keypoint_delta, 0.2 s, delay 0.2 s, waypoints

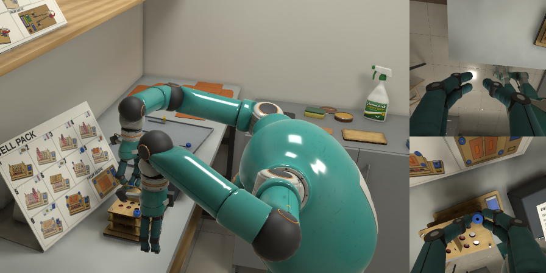R -177 757 1314, -1 100 -1, 57 1 82, 17, tips 0 -18 145, 12 15 146, -12 15 147. L -76 687 934, 0 100 0, 14 0 99, 17, tips 0 18 145, 12 -17 146, -12 -17 147. Base. Camera 858, 2 41 91, 100 -6 0

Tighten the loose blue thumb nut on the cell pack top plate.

R500500500492501517509501484t500499500i500499500m500492500 L499500500501500495502499504t500500500i500500500m500501500 B500500500
